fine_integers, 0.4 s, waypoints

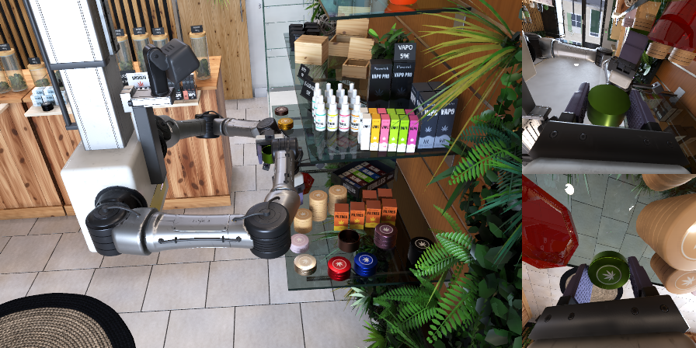R 483 48 43, 8 4 -100, 43 -90 0, 57. L 428 178 113, 1 -100 0, 100 1 0, 58. Camera 430 -1047 869, -3 83 -56, 100 -1 -6
48289,4815,4261,-30384,-6905,-1340,5713,42808,17756,11336,12033,12134,-12039,5813

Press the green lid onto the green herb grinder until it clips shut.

46254,1838,11261,-30906,-4429,-1398,4703,42774,14755,11336,12115,12166,-11903,4731
